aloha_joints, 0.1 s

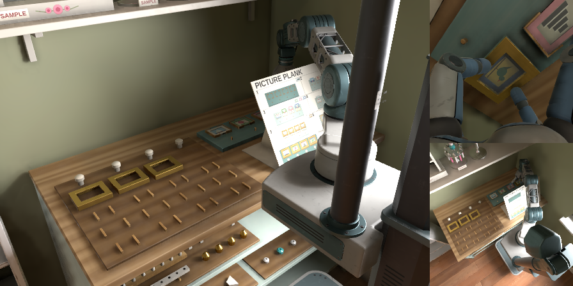R joints 51 -23 63 51 0 67 -29, 625 -382 55, 0 0 -100, 100 -1 0, 51, tips 0 -35 157, 124 0 138, 0 35 157, -124 0 138. Torso joints 547. Base. Camera -375 694 645, 72 -51 -48, -59 -80 -4
[0.893, -0.393, 1.093, 0.889, 0.005, 1.163, -0.500, 0.32, 0.000, -0.035, 0.157, 0.124, 0.000, 0.138, 0.000, 0.035, 0.157, -0.124, 0.000, 0.138, 0.547, 0.000, 0.000, 0.000]

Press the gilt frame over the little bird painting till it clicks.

[0.885, -0.383, 1.116, 0.875, 0.005, 1.154, -0.502, 0.32, 0.000, -0.035, 0.157, 0.123, 0.000, 0.138, 0.000, 0.034, 0.158, -0.124, 0.000, 0.138, 0.547, 0.000, 0.000, 0.000]
